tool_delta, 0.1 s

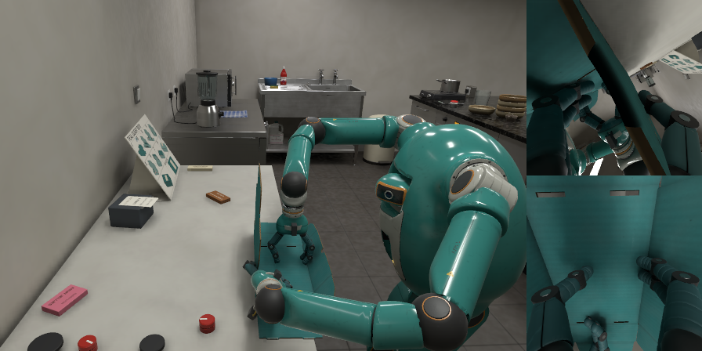R 92 617 942, 0 100 1, 100 0 7, 62, tips 0 -39 145, 12 39 146, -12 42 146. L 20 594 828, -4 37 93, -83 -53 17, 64, tips 0 43 145, 12 -35 146, -12 -41 146. Base. Camera 636, 1 36 93, 100 -2 0

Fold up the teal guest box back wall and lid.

R516492486501497498507t500496501i500503501m500500501 L510493507499500502499t500495500i500489501m500500500 B500500500
